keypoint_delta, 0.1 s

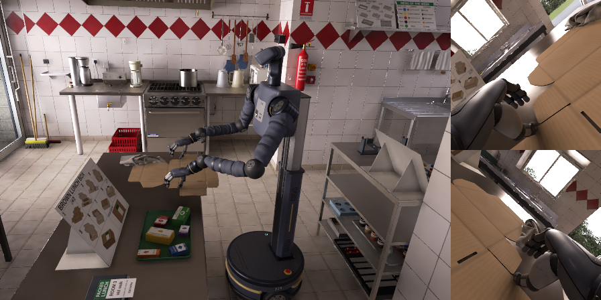R -293 832 1899, -37 91 -18, -82 -41 -39, 43, tips 15 17 125, 21 75 125, 4 75 125, -12 76 122, -28 78 109. L -252 836 1510, -31 95 -1, 95 31 2, 42, tips 15 -19 125, 21 -75 125, 4 -76 125, -12 -76 122, -27 -78 109. Base. Camera 1740, 1 38 93, 100 -3 0

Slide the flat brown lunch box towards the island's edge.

R494482500509505504491497496t498491500i500500500m500502500r500500500l500502500 L501506500510502500492497500t502509501i500501500m500500500r500500500l500499500 B500500500
